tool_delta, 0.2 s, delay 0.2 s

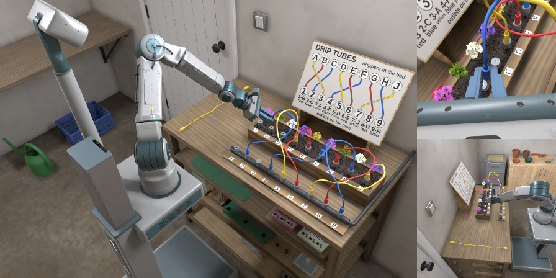R 173 974 1162, 77 64 -8, -22 15 -96, 12. Base. Camera 1149, -6 68 73, 100 9 0

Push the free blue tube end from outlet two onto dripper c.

R522513546509523473488 B500500500
